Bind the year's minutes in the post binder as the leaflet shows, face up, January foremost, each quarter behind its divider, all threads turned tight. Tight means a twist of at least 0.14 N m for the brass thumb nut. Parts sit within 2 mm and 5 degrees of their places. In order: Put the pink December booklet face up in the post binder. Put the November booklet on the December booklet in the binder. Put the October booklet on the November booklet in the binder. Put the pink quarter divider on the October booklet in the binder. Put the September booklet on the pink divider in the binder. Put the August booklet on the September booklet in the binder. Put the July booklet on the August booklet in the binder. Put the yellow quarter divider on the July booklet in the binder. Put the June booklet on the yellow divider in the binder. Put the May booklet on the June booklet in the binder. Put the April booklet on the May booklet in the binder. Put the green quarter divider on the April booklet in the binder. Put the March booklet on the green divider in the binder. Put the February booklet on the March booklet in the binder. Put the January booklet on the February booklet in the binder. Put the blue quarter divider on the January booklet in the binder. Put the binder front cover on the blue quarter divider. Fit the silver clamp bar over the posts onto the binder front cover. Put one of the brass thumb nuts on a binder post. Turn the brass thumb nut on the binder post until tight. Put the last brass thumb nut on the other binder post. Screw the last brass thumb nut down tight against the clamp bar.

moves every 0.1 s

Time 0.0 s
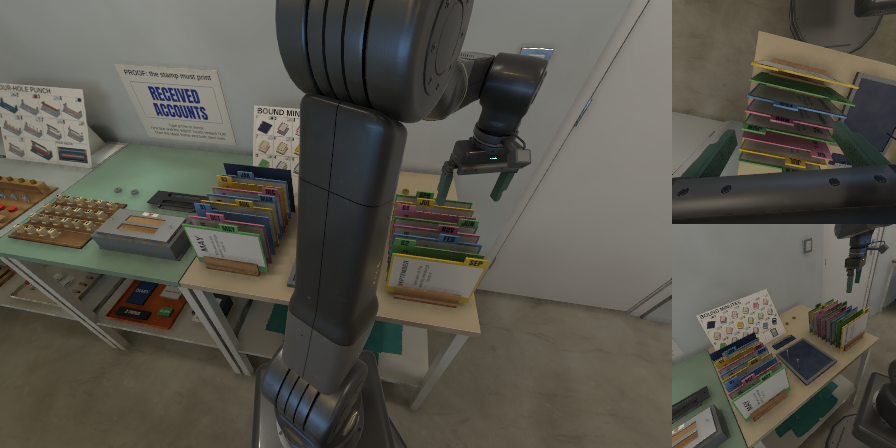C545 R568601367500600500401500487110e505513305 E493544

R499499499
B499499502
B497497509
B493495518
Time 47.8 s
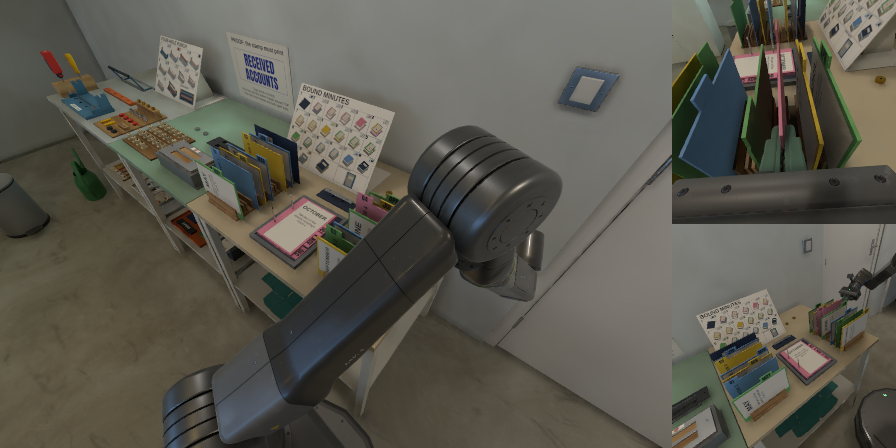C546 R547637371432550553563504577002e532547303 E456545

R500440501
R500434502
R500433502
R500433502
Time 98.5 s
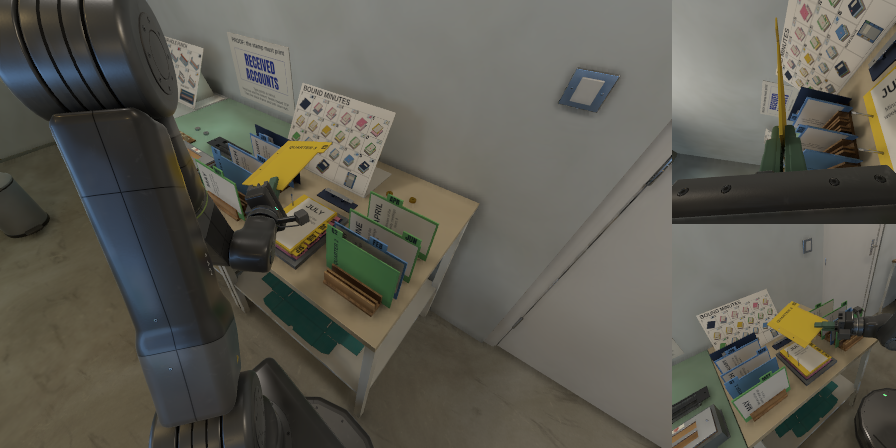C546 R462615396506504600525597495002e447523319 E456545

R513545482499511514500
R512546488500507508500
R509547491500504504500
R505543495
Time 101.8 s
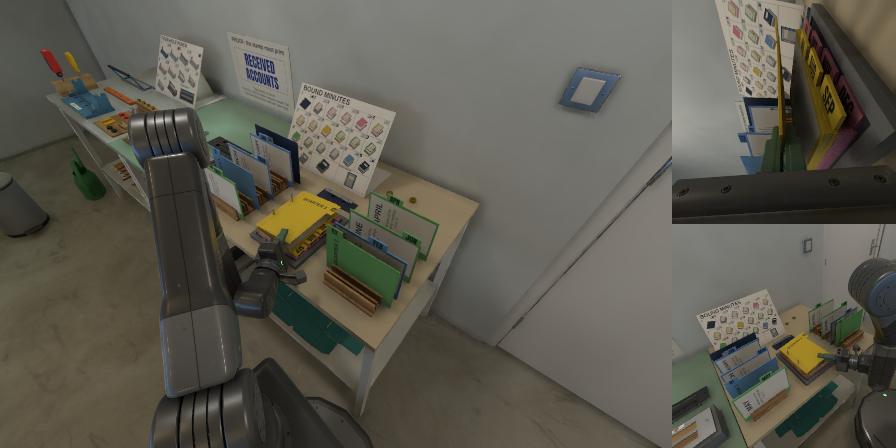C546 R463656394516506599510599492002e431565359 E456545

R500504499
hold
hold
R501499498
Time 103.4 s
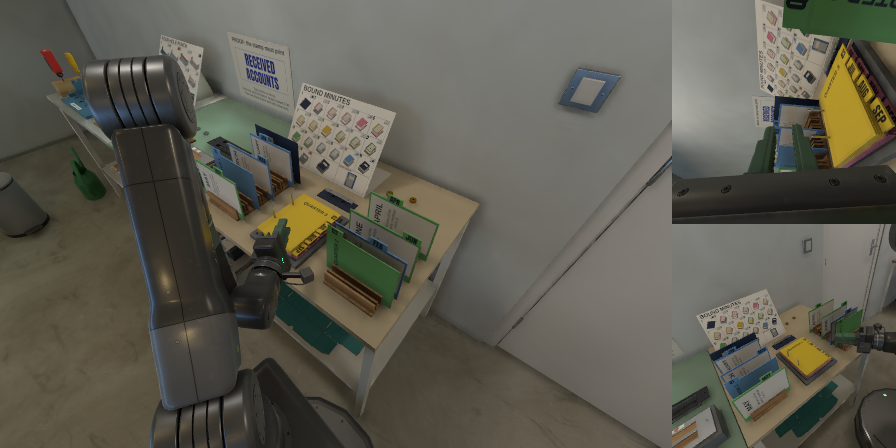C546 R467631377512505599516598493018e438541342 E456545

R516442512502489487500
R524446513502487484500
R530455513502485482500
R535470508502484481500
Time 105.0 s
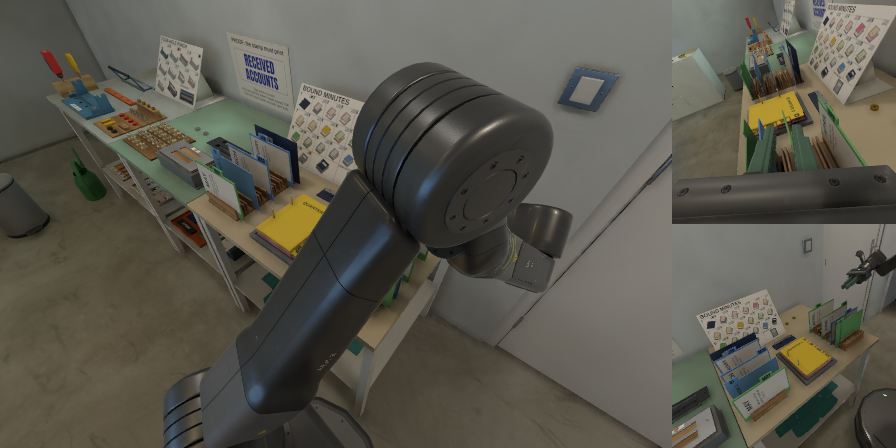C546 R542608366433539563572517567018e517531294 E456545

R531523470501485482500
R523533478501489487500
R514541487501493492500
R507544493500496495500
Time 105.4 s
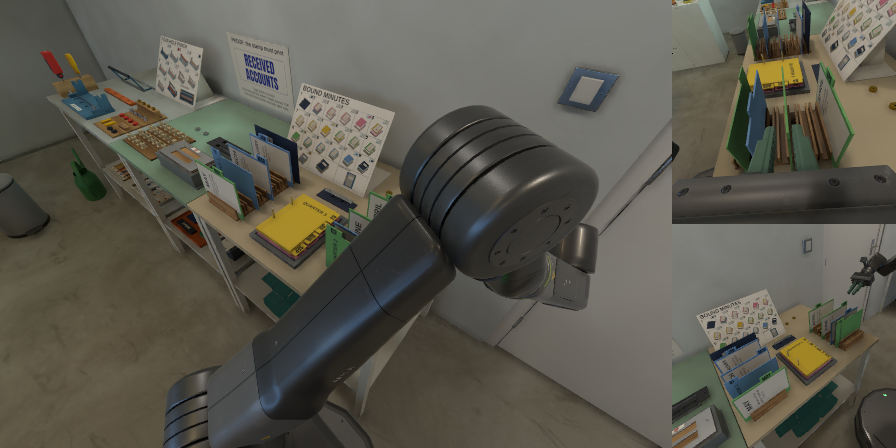C546 R552623357432549554564504577018e526537292 E456545

R502543497
R500536499
R499524500
R498512500
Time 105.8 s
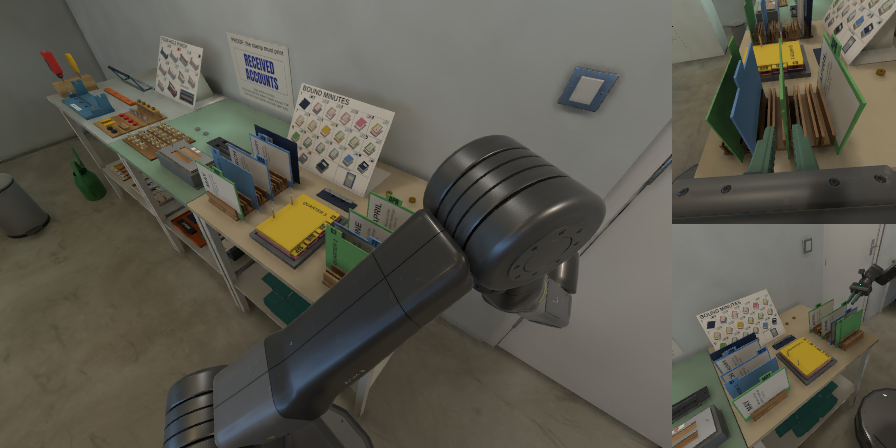C546 R552636357432550553563504578018e533544294 E456545

R498505500
hold
hold
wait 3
R498499501
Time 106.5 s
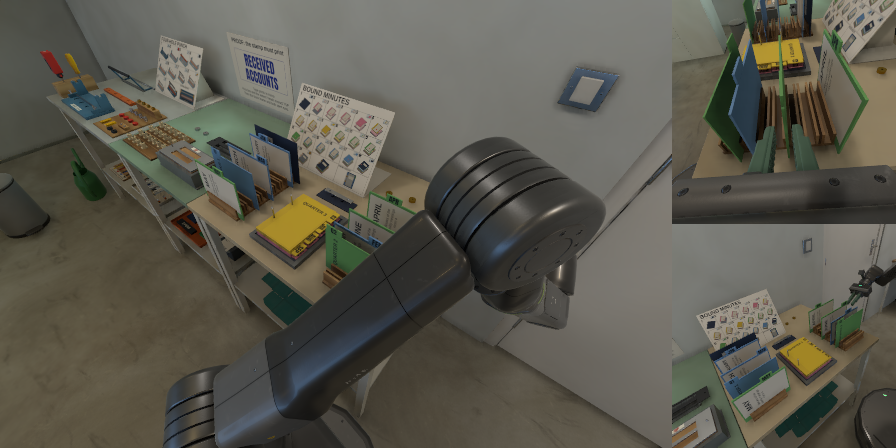C546 R552637357432550553563504577018e534545294 E456545

R497499501
hold
hold
hold
R493504504
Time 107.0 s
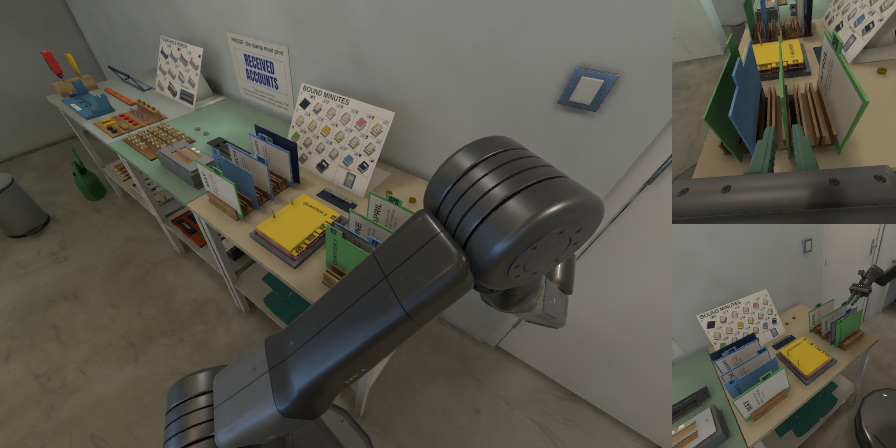C546 R552637357432550553563504577018e534545295 E456545

R487508509
R481512514
R478515517
R480513514
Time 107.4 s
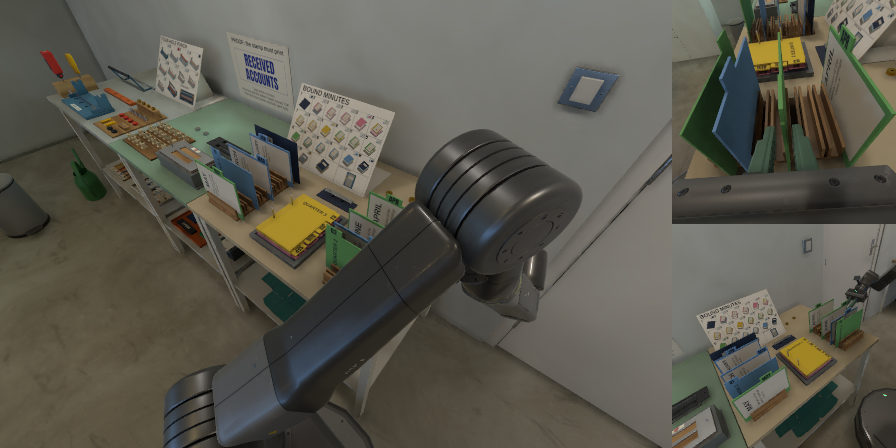C546 R544643363432550553563504578018e533545299 E456545

R486509510500500500482
R493504505
hold
hold
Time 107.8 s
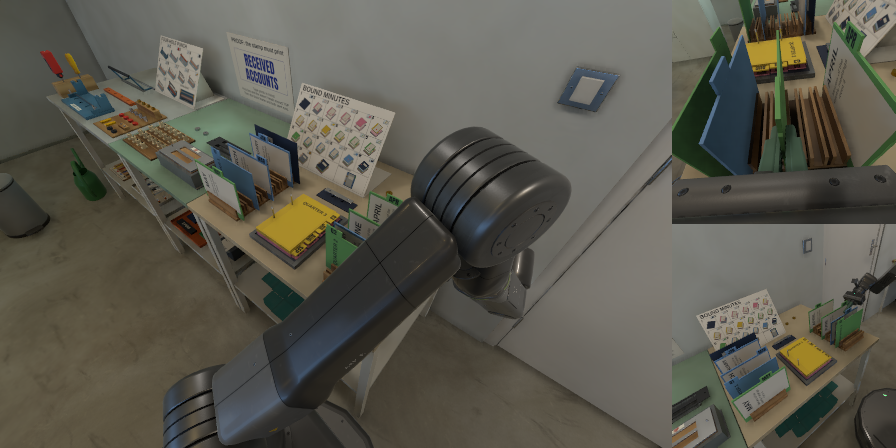C546 R542645365432550553563503577004e532546301 E456545

hold
hold
R499498499
R499494499
R498486500
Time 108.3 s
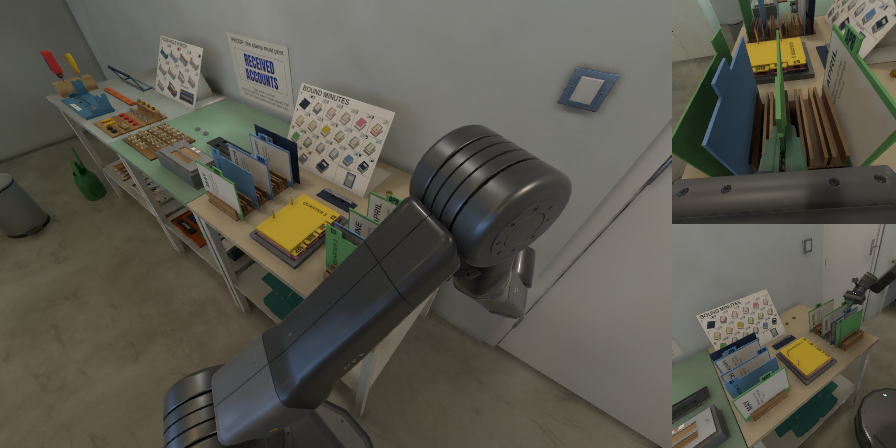C546 R542643365432550553563503577004e532545301 E456545

R499467501
R499449501
R500437501
R500433502
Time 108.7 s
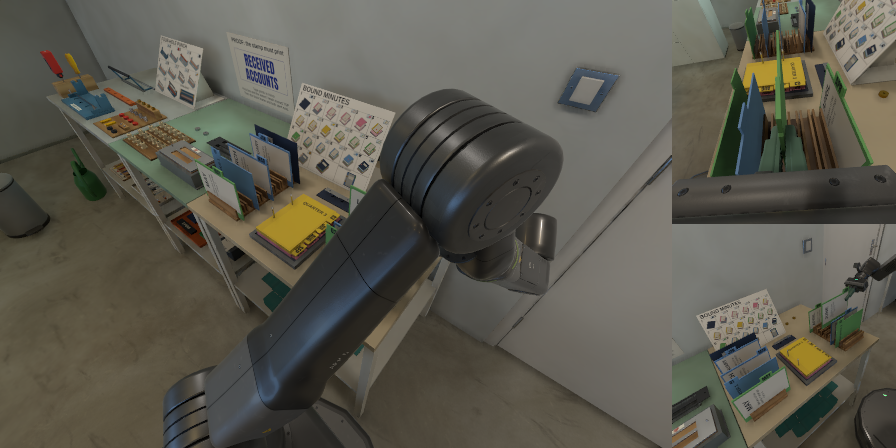C546 R542621366432551553563504577004e523536297 E456545

R500432502
R500435503
R497448503501502502500
R493464504500504505500
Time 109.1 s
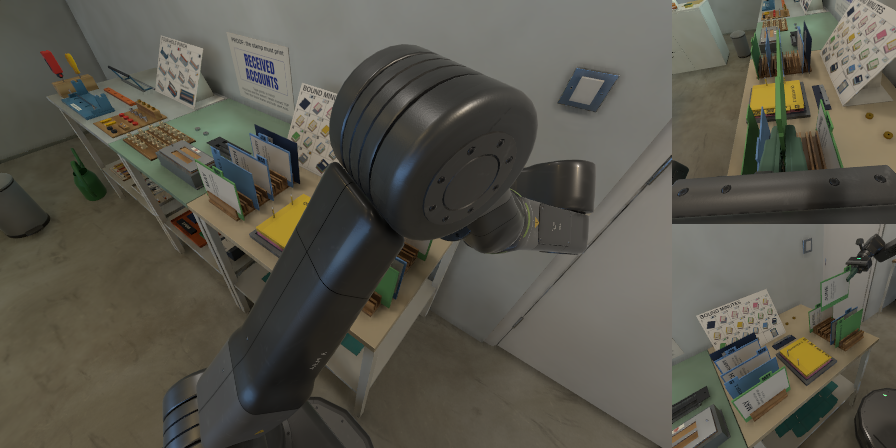C546 R542597367432549554565505576004e513528293 E456545

R484484507500508510500
R475498511499512515500
R465507515498517521500
R457509517498521526500
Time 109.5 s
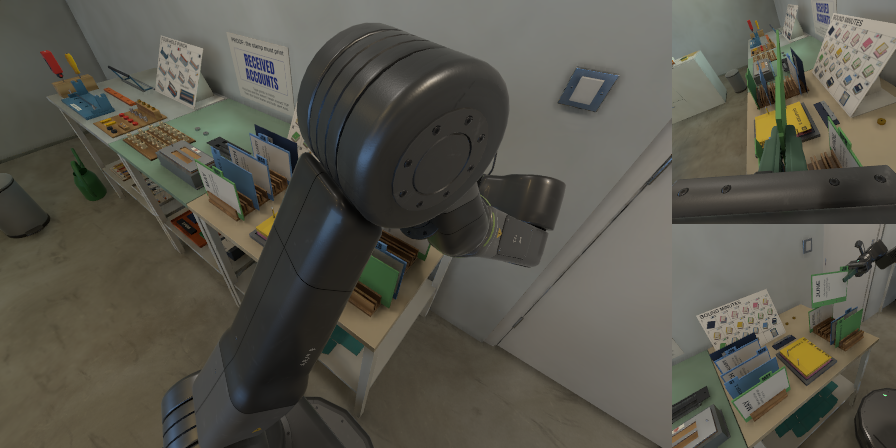C546 R531597372434534567575524561004e507525293 E456545

R451510519498524529500
R448509521497526530500
R446507522497526531500
R446505522497525530500
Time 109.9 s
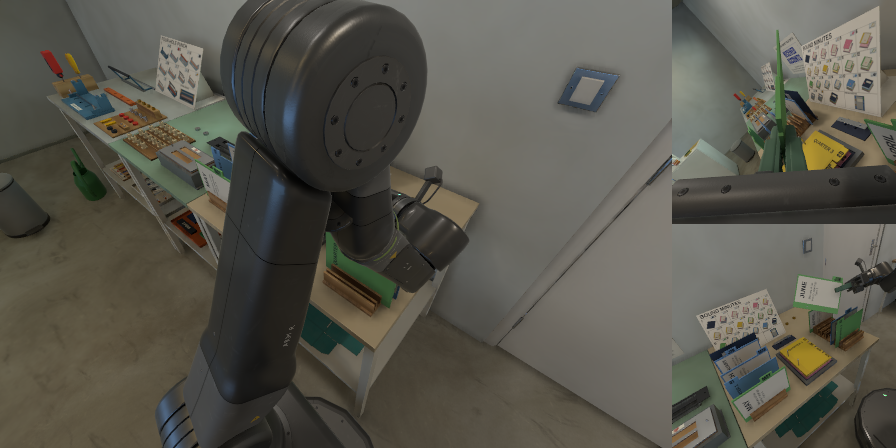C546 R509600381454511588573561531004e496520297 E456545

R450503521497522527500
R454501520498520525500
R458501518498519523500
R460502516498518521500
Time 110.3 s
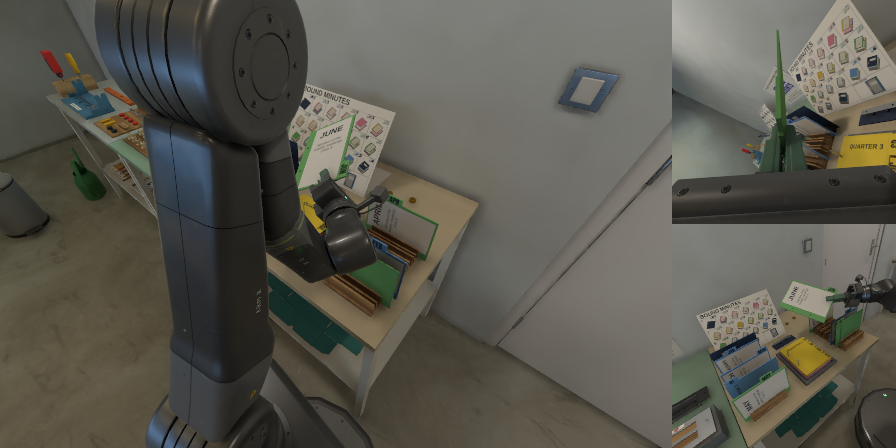C546 R491601389480503598553585508004e478517304 E456545

R462505513499517520500
R462511510499518521500
R464521506498517521500
R466532501498516520500
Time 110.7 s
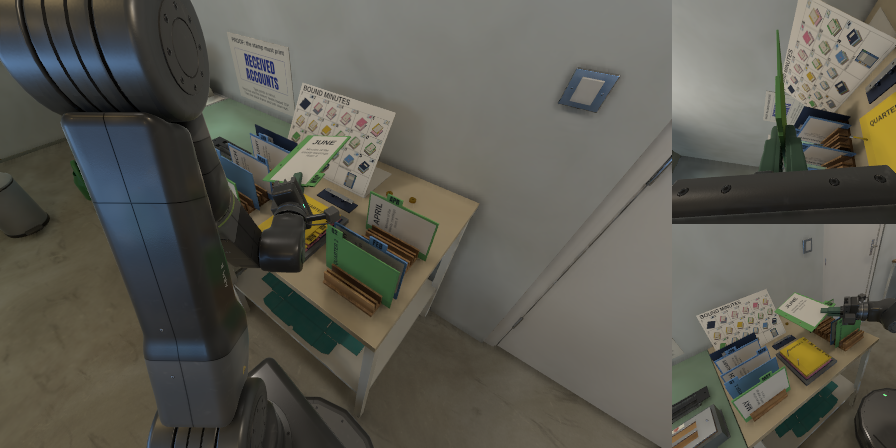C546 R475608393505503600525597496004e459518309 E456545

R473541497498513516500
R480546493499510511500
R488548492500506506500
R493550494500502503500
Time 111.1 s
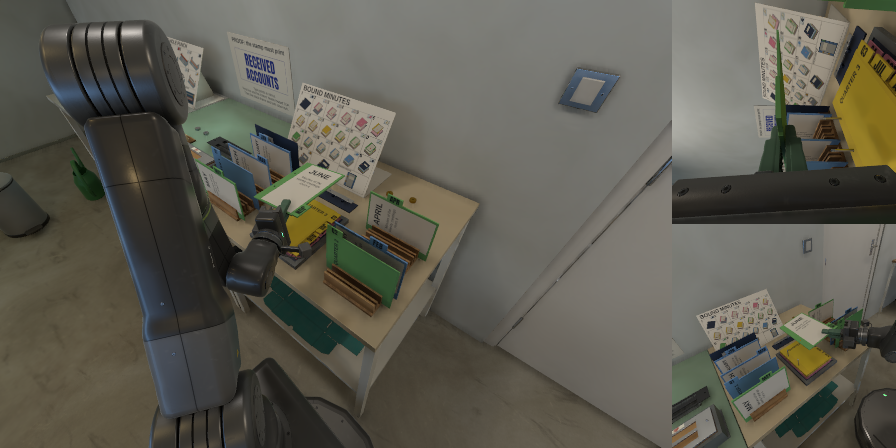C546 R468628390517506598510599492004e444530330 E456545

R497548496
R500542498
R500532499
R500519499
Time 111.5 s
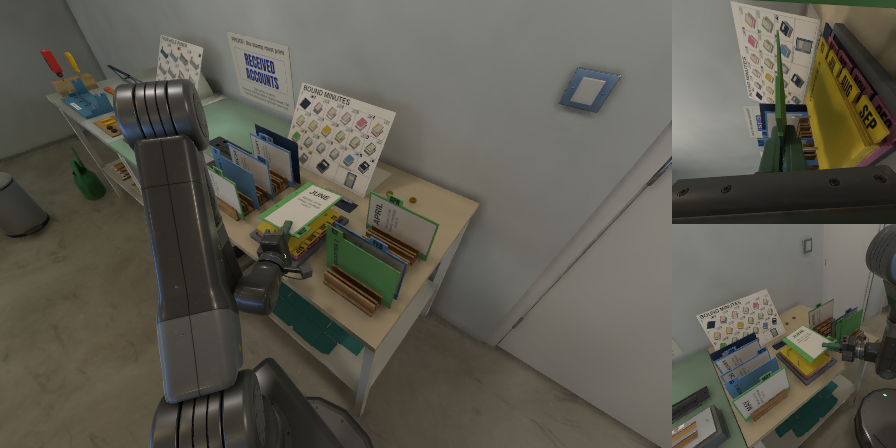C546 R467645390517507598509599492004e437551351 E456545

R500508498
hold
hold
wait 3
R501499498
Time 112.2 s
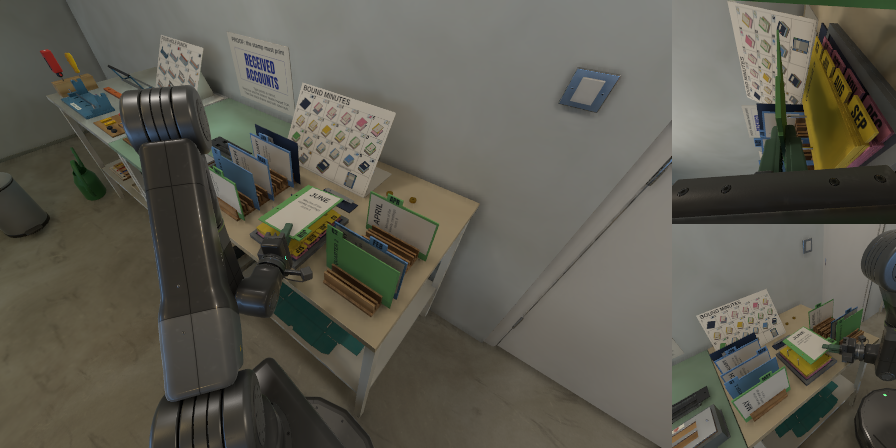C546 R467646389517507598509599492004e436554353 E456545

hold
hold
hold
R498499501
R496499503
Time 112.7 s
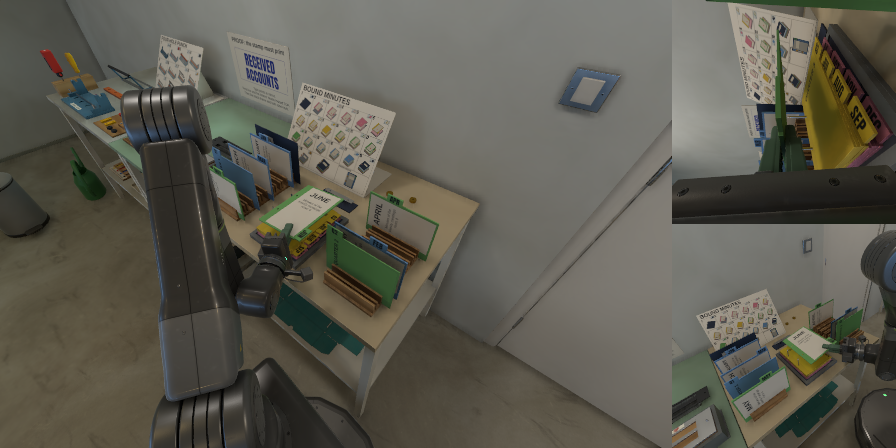C546 R468646389517507598509599492004e436554353 E456545

R493498505
R491498507
R491499508
R492500507
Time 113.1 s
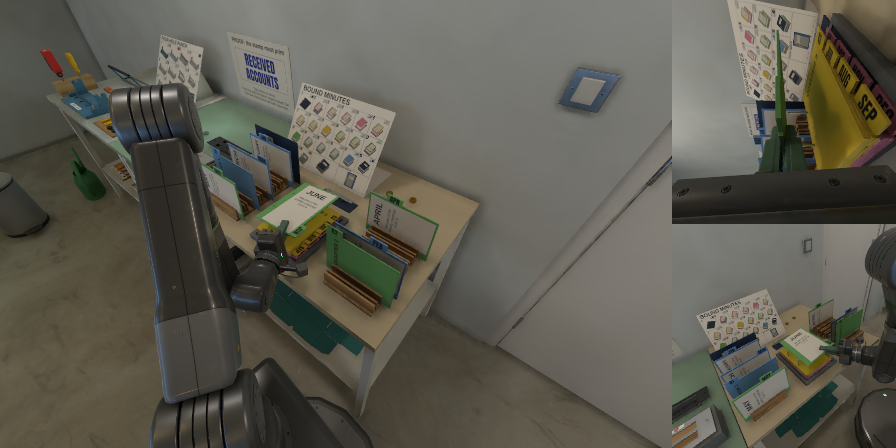C546 R464646393517507598509599492004e434553351 E456545

R495501504
R498502501
R500504499
R500505499
